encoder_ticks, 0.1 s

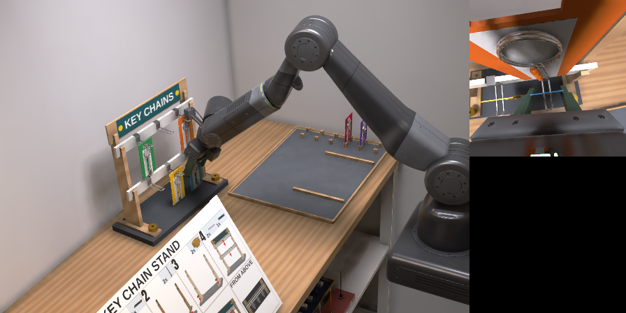R joints -9 55 71 -18 26 32, 771 24 103, 49 -6 -87, -13 -99 -1, 51. Torso joints 489. Base. Camera -242 1352 1107, 47 -72 -51, -86 -51 -8
1941,2677,2859,1838,2340,2412,51,489,0,0,2048

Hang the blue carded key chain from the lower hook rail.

1942,2676,2859,1839,2341,2411,63,489,0,0,2048
